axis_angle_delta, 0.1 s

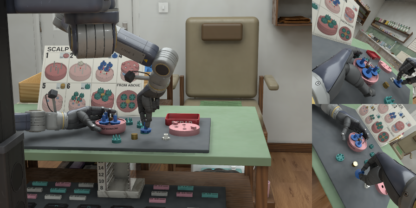R 447 -284 73, 2 1 -100, 86 51 2, 0, tips 15 36 124, 16 57 125, 7 45 63, -10 43 56, -22 42 51. L 539 -137 52, -12 -96 -26, -97 17 -18, 96, tips 15 21 118, 21 -115 119, 4 -115 120, -12 -116 116, -28 -111 97. Base. Camera -1136 -505 485, 97 12 -22, 12 -99 -1

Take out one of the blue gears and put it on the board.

right position: -1.7 -1.8 -1.8; rotation: -0.09 -0.65 -0.75 0.7; gripper: 0.0; thumb: 0.1 0.8 -0.2; index: 0.1 -0.7 -0.2; ring: 0.0 0.0 0.0; little: 0.0 0.0 0.0
left position: 0.0 -0.1 0.0; thumb: 0.0 0.0 0.0; index: 0.0 0.0 0.0; middle: 0.0 0.0 0.0; ring: 0.0 0.0 0.0; little: 0.0 -0.1 -0.1
